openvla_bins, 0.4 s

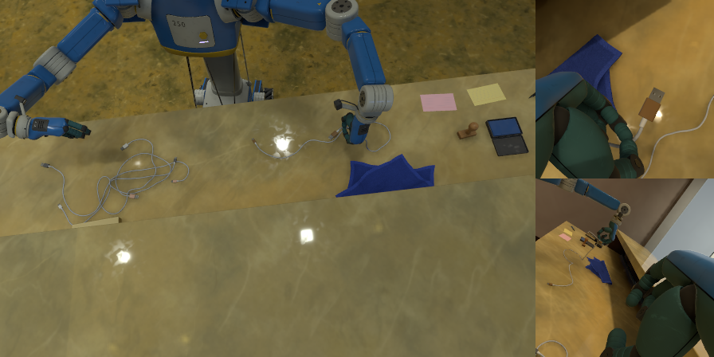R -543 -128 1074, 51 22 84, 86 -4 -51, 17, tips 17 24 107, 17 70 108, 6 43 74. L 242 -160 1150, -24 -27 93, -22 -92 -33, 0, tips 18 -36 106, 20 -49 107, 7 -45 63. Base. Camera 1226, -5 -36 -93

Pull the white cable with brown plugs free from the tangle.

128 128 128 128 128 128 45 128 128 128 128 128 128 128 128 128 120 110 150 140 142 180 2 128 128 128 128 128 128 128 128 128 128 128 128
